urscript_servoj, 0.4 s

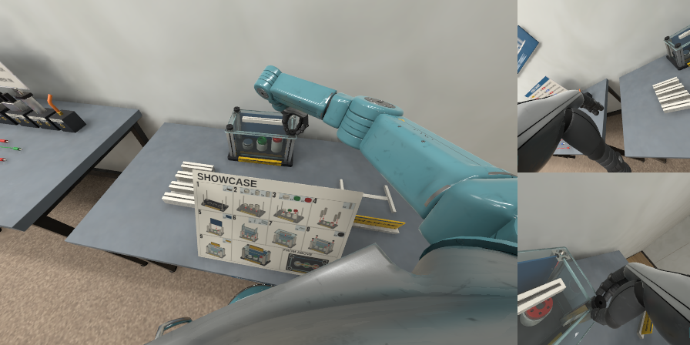R joints 80 24 -74 56 43 -112 124, 588 -330 965, 1 0 -100, -17 -99 0, 22, tips 14 28 124, 23 66 126, 6 65 125. L joints 67 70 -18 118 77 -105 34, 423 378 1213, 0 0 -100, -100 0 0, 96, tips 15 12 123, 21 -106 124, 4 -106 125. Torso joints 340. Base. Head -20 52. Camera 127 -25 1389, 58 -21 -79, -34 -94 0
servoj([1.3988, 0.4217, -1.2951, 0.9752, 0.7462, -1.9508, 2.1615]) # right
rq_move(197) # right
set_thumb([0.014, 0.028, 0.124]) # right
set_index([0.023, 0.066, 0.126]) # right
set_middle([0.006, 0.065, 0.125]) # right
servoj([1.1738, 1.2186, -0.3146, 2.0642, 1.3487, -1.8369, 0.5941]) # left
rq_move(0) # left
set_thumb([0.015, 0.012, 0.123]) # left
set_index([0.021, -0.106, 0.124]) # left
set_middle([0.004, -0.106, 0.125]) # left
set_torso([0.340])
set_base([0.000, 0.000, 0.0000])
set_head([-0.3468, 0.9064])

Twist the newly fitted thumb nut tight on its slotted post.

servoj([1.3759, 0.7529, -1.3889, 1.5086, 0.7163, -1.5862, 1.6546]) # right
rq_move(177) # right
set_thumb([0.014, 0.024, 0.124]) # right
set_index([0.023, 0.071, 0.125]) # right
set_middle([0.006, 0.070, 0.125]) # right
servoj([1.1726, 1.2182, -0.3152, 2.0645, 1.3476, -1.8362, 0.5943]) # left
set_base([0.000, 0.000, -0.0001])
